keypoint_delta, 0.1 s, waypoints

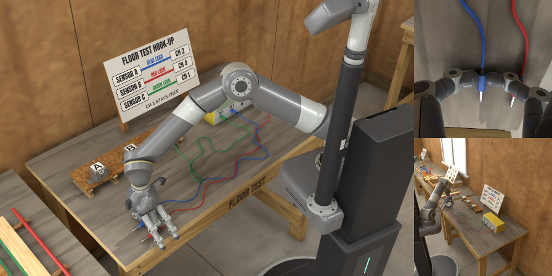R -213 1275 1094, 0 100 0, 71 0 -70, 8, tips 0 -18 158, 30 123 158, 0 13 159, -30 123 158. Base. Camera 1278, 0 63 77, 100 0 0

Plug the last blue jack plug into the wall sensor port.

R500480500505499495494499506t500515490i500489508m500475484r500489508 B500500500
